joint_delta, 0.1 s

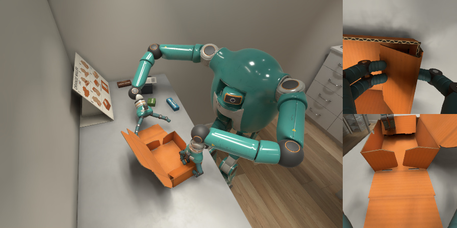R joints 77 75 -83 91 161 -44 -6, 509 -170 56, 10 86 -51, 99 -11 -1, 126, tips 0 -102 126, 12 102 129, -12 102 129. L joints 88 50 -69 96 82 -83 -32, 514 110 42, 8 -6 -100, 12 99 -5, 41, tips 0 31 130, 12 -28 131, -12 -27 130. Torso joints 454. Base. Camera 906 429 831, -48 -56 -68, -77 64 2

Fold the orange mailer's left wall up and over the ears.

R496479511502478519523500i500500500m500500499 L498499499499499501499499t500500499i500501500m500500500
